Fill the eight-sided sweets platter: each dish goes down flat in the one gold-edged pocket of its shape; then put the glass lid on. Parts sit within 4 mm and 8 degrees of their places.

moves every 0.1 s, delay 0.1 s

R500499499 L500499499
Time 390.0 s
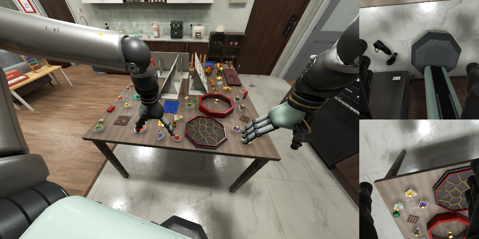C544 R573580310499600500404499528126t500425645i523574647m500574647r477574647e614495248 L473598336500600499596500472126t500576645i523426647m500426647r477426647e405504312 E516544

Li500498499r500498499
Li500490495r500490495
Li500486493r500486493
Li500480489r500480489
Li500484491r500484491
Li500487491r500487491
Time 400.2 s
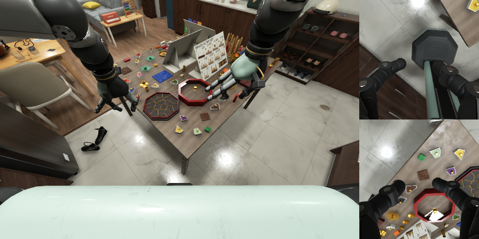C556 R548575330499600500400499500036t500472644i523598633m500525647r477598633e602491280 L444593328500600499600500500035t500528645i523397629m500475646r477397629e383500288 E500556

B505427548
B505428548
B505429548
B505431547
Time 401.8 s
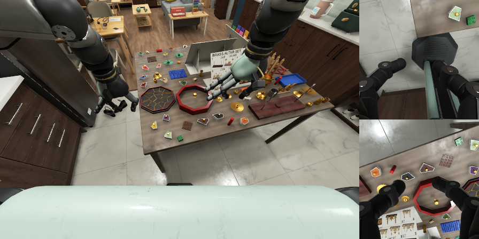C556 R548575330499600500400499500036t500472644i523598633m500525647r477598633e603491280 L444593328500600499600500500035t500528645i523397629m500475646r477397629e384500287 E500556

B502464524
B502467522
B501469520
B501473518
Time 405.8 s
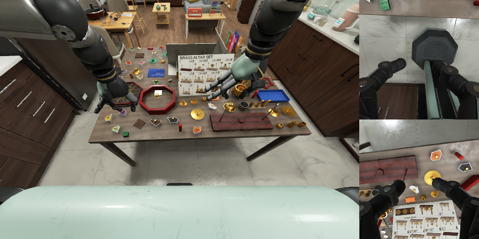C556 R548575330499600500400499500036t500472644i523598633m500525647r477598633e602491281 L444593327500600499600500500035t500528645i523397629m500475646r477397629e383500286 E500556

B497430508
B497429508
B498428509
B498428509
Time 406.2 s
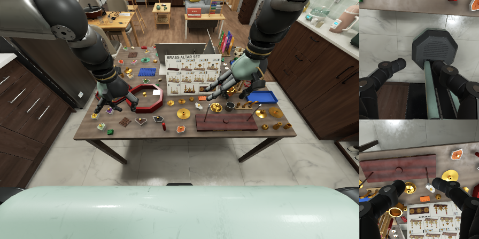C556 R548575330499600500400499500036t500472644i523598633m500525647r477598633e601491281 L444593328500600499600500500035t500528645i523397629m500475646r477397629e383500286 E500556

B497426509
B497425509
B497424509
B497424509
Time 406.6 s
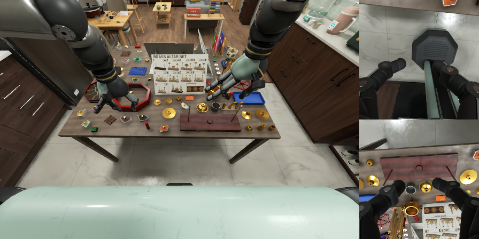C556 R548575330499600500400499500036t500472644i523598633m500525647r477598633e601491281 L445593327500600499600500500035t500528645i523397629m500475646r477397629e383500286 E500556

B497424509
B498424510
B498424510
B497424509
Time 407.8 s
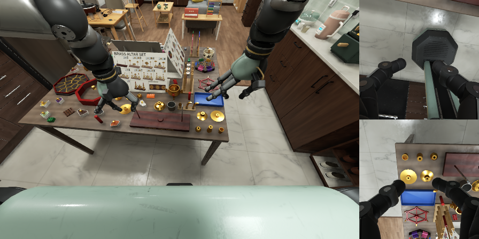C556 R548575330499600500400499500036t500472644i523598633m500525647r477598633e601491281 L444593328500600499600500500035t500528645i523397629m500475646r477397629e382500286 E500556

B497435508
B497436508
B498437508
B498440507
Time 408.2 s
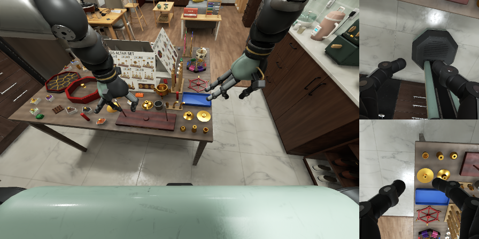C556 R548575330499600500400499500036t500472644i523598633m500525647r477598633e602491281 L444593327500600499600500500035t500528645i523397629m500475646r477397629e383500286 E500556

B498444507
B498446506
B498448506
B498451506
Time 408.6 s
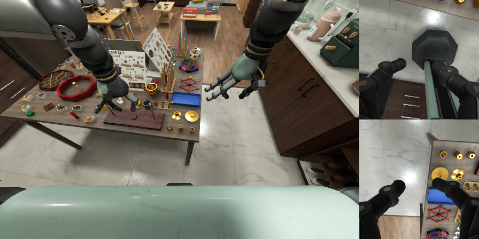C556 R548575330499600500400499500036t500472644i523598633m500525647r477598633e602491281 L444593328500600499600500500035t500528645i523397629m500475646r477397629e383500286 E500556

B498454506
B498456505
B498460505
B498464505
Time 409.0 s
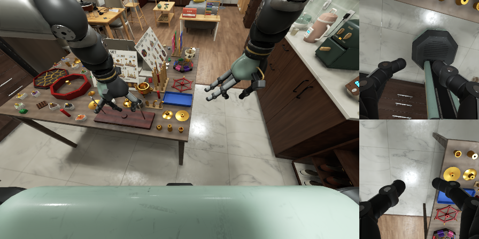C556 R548575330499600500400499500036t500472644i523598633m500525647r477598633e603491281 L444593327500600499600500500035t500528645i523397629m500475646r477397629e384500286 E500556

B499467504
B499470504
B499473503
B499476503
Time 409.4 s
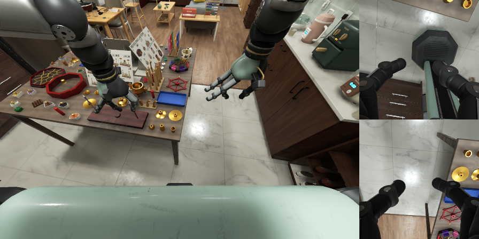C556 R548575330499600500400499500036t500472644i523598633m500525647r477598633e603491281 L444593328500600499600500500035t500528645i523397629m500475646r477397629e385500286 E500556

B499480502
B499484502
B499488502
B500491501
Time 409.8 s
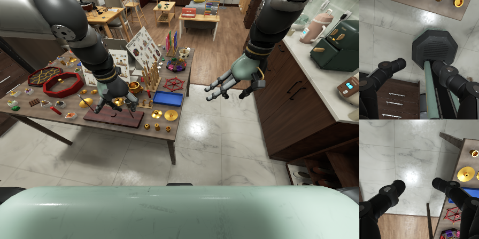C556 R548575330499600500400499500036t500472644i523598633m500525647r477598633e604491281 L444593327500600499600500500035t500528645i523397629m500475646r477397629e385500286 E500556

B500495500
hold
hold
hold
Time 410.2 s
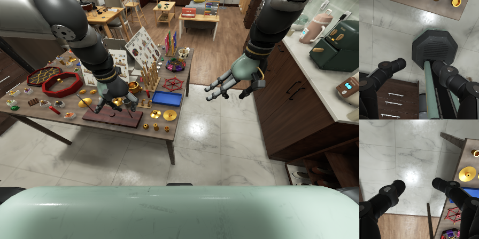C556 R548575330499600500400499500036t500472644i523598633m500525647r477598633e605491281 L444593328500600499600500500035t500528645i523397629m500475646r477397629e386500286 E500556

hold
hold
hold
hold
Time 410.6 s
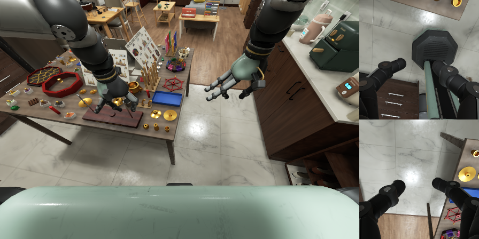C556 R548575330499600500400499500036t500472644i523598633m500525647r477598633e605491281 L444593327500600499600500500035t500528645i523397629m500475646r477397629e386500286 E500556

B502498501
B504496502
B507493503
B509490504
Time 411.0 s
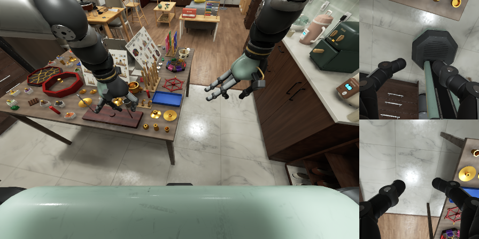C556 R548575330499600500400499500036t500472644i523598633m500525647r477598633e605491281 L445593328500600499600500500035t500528645i523397629m500475646r477397629e386500286 E500556

B512487505
B514485505
B517482507
B519480508
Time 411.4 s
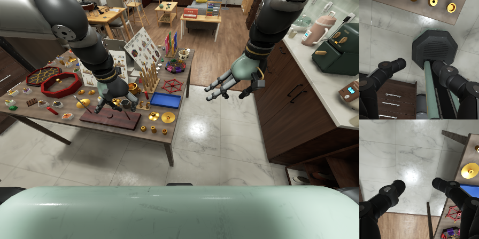C556 R548575330499600500400499500036t500472644i523598633m500525647r477598633e604491280 L444593328500600499600500500035t500528645i523397629m500475646r477397629e386500285 E500556

B521478509
B524475510
B526472511
B528471512
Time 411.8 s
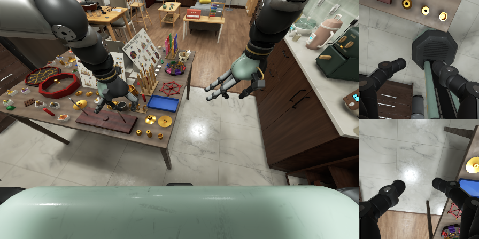C556 R548575330499600500400499500036t500472644i523598633m500525647r477598633e604491280 L445593328500600499600500500035t500528645i523397629m500475646r477397629e385500285 E500556

B531469513
B533466513
B534464514
B536462515
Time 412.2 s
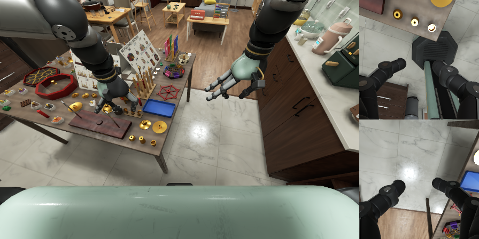C556 R548575330499600500400499500036t500472644i523598633m500525647r477598633e604491279 L445593328500600499600500500035t500528645i523397629m500475646r477397629e385500285 E500556

B539460516
B541458517
B542457518
B543455518
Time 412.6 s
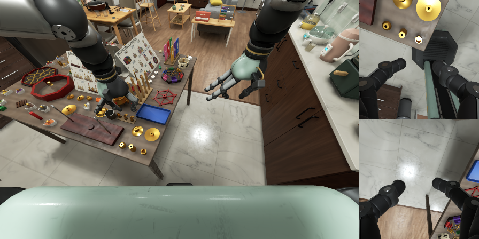C556 R548575330499600500400499500036t500472644i523598633m500525647r477598633e603491279 L444593328500600499600500500035t500528645i523397629m500475646r477397629e384500285 E500556

B544454518
B546453519
B547452520
B549450520
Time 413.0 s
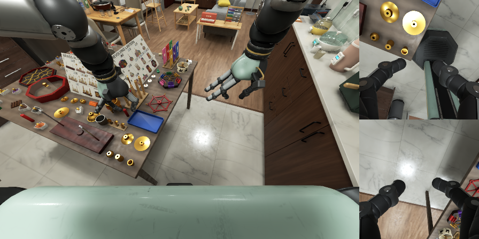C556 R548575330499600500400499500036t500472644i523598633m500525647r477598633e603491278 L444593328500600499600500500035t500528645i523397629m500475646r477397629e384500284 E500556

B549449520
B550448521
B552447522
B552447521
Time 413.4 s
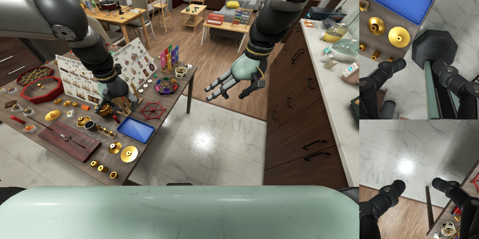C556 R548575330499600500400499500036t500472644i523598633m500525647r477598633e603491278 L444593328500600499600500500035t500528645i523397629m500475646r477397629e384500284 E500556

B552446521
B553446522
B553446522
B553446522
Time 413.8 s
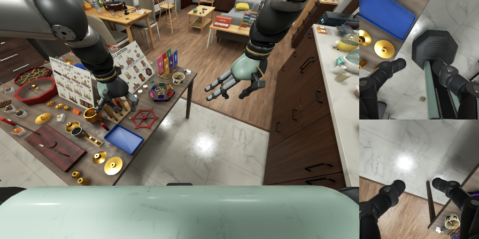C556 R548575330499600500400499500036t500472644i523598633m500525647r477598633e602491278 L444593328500600499600500500035t500528645i523397629m500475646r477397629e384500284 E500556

B553445522
B553445522
B553445522
B552447522
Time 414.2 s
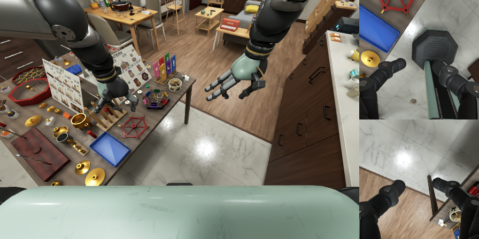C556 R548575330499600500400499500036t500472644i523598633m500525647r477598633e603491278 L444593328500600499600500500035t500528645i523397629m500475646r477397629e384500284 E500556

B552447521
B552447521
B552447521
B550449521
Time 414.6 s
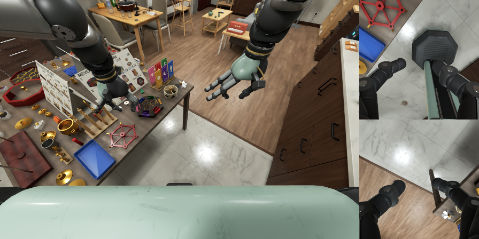C556 R548575330499600500400499500036t500472644i523598633m500525647r477598633e603491278 L444593328500600499600500500035t500528645i523397629m500475646r477397629e384500284 E500556

B549450521
B547451520
B547451519
B546452519
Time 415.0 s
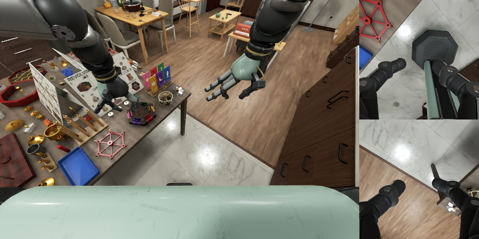C556 R548575330499600500400499500036t500472644i523598633m500525647r477598633e603491278 L444593327500600499600500500035t500528645i523397629m500475646r477397629e384500284 E500556

B544455518
B543456518
B540458517
B539459517
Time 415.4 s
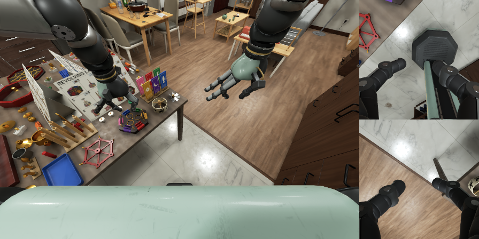C556 R548576330499600500400499500036t500472644i523598633m500525647r477598633e603491278 L444593327500600499600500500035t500528645i523397629m500475646r477397629e384500284 E500556

B537462515
B536464514
B533466514
B531467514
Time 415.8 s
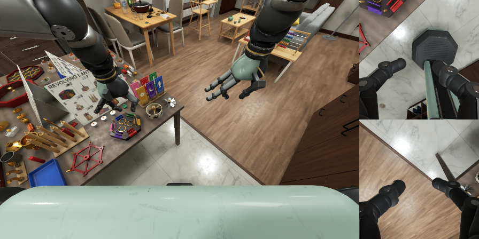C556 R548575330499600500400499500036t500472644i523598633m500525647r477598633e603491279 L444593327500600499600500500035t500528645i523397629m500475646r477397629e384500284 E500556

B529469512
B527472511
B524475510
B522477509
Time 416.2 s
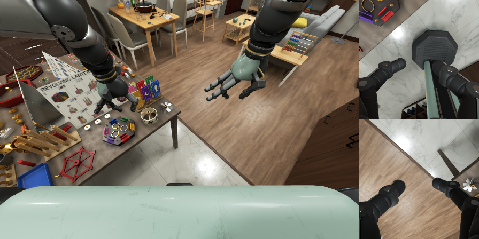C556 R548575330499600500400499500036t500472644i523598633m500525647r477598633e603491279 L444593327500600499600500500035t500528645i523397629m500475646r477397629e384500285 E500556

B520479508
B518481508
B515484507
B513486505
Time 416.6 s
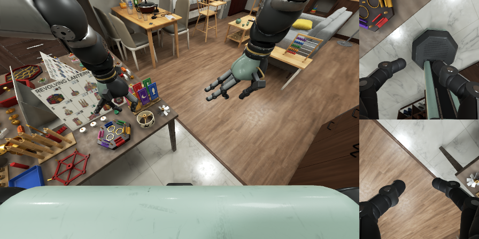C556 R548575330499600500400499500036t500472644i523598633m500525647r477598633e604491280 L444593327500600499600500500035t500528645i523397629m500475646r477397629e385500285 E500556

B510489504
B508492503
B505495502
hold
